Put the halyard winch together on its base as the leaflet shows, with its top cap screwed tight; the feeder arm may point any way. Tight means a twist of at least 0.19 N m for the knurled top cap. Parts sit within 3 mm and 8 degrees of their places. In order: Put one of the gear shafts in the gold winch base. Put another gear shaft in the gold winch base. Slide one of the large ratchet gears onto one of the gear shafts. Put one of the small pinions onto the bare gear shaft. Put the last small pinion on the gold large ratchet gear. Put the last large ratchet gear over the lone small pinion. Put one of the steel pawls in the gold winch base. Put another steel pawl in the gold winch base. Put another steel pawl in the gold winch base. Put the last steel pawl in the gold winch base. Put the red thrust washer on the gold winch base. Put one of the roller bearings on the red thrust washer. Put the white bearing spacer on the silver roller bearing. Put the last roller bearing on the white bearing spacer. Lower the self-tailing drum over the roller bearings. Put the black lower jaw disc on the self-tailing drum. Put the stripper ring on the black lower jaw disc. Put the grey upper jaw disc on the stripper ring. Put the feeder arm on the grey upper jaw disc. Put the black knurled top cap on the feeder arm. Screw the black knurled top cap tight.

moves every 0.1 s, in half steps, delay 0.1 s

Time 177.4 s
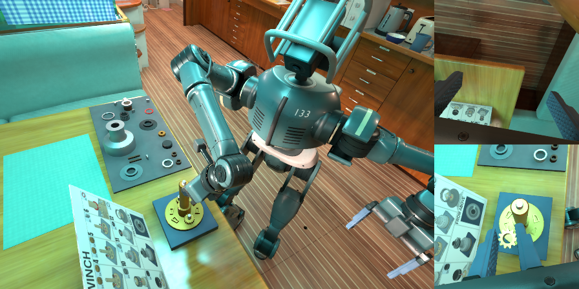C543 R494639349456582537564500577024e490571395 L602634313468594487540501408110e683609348

R489616521
R482614529e465554493
R484594525
R489566517
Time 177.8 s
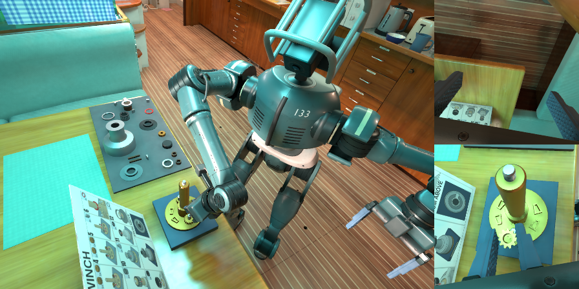C543 R494662352456582537565500576024e487582391 L601634313468594487540501408110e683609348

R495536509
R498514504
hold
hold
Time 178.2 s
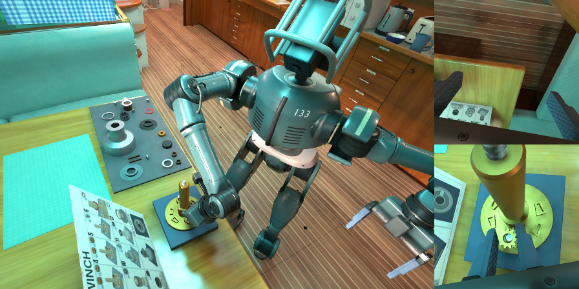C543 R493672354456582537564500576024e485587390 L602634313468594487540501408110e683608348

hold
R499504502
R499508502
R499510502
R500510500
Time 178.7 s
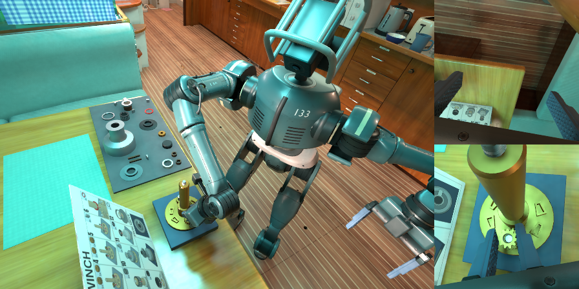C543 R493673355456582537564500576024e485588390 L601634313468594487540501408110e683609348

R500510500
R500510500
R500510500
R500512500
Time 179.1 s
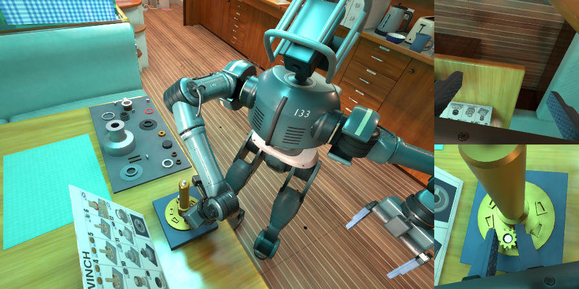C543 R493675355456582537564500576024e485589389 L602634313468594487540501408110e683609348

R500512500
R500510500
R500510500
R500510500
